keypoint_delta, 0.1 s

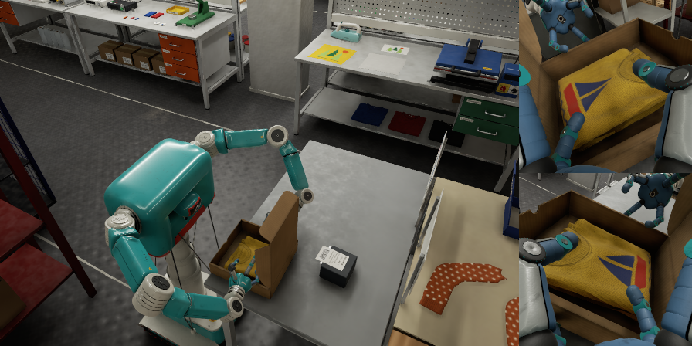R -82 1223 842, 23 23 95, 84 44 -31, 70, tips 0 -42 123, 96 0 108, 0 42 123, -93 0 111. L 21 1223 1021, -68 23 -70, -71 -45 54, 70, tips 0 42 123, 96 0 108, 0 -42 123, -96 0 108. Base. Camera 2131, -2 66 75, 100 3 0

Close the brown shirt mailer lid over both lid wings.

R501501502504501499496497502t500499500i500500500m500500500r496500497 L499500497496497504503502499i500500501m500500500r500500500 B500500500
